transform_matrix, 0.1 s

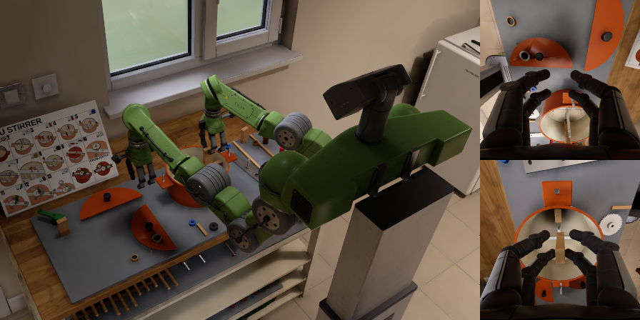R 644 42 182, -1 -1 -100, -100 0 1, 29, tips 18 -23 147, 18 23 147, -18 14 148, -18 -13 148. L 603 343 201, 0 0 -100, 100 1 0, 31, tips 18 23 146, 18 -23 147, -18 -23 147, -18 23 147. Base. Camera -546 833 1367, 60 -46 -65, -56 -82 7
right matrix: -0.001 -1.000 -0.010 0.644 -1.000 0.001 -0.013 0.042 0.013 0.010 -1.000 0.182; gripper: 0.029; thumb: 0.018 -0.023 0.147; index: 0.018 0.023 0.147; middle: -0.018 0.014 0.148; ring: -0.018 -0.013 0.148
left matrix: -0.009 1.000 0.001 0.603 1.000 0.009 -0.003 0.343 -0.003 0.001 -1.000 0.201; gripper: 0.031; thumb: 0.018 0.023 0.146; index: 0.018 -0.023 0.147; middle: -0.018 -0.023 0.147; ring: -0.018 0.023 0.147
base: 0.000 0.000 0.000

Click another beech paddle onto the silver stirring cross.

right matrix: -0.001 -1.000 -0.003 0.645 -1.000 0.001 -0.004 0.042 0.004 0.003 -1.000 0.146; middle: -0.018 0.000 0.143; ring: -0.018 -0.001 0.144
left matrix: -0.009 1.000 0.001 0.603 1.000 0.009 -0.002 0.342 -0.002 0.001 -1.000 0.201; index: 0.018 -0.024 0.146
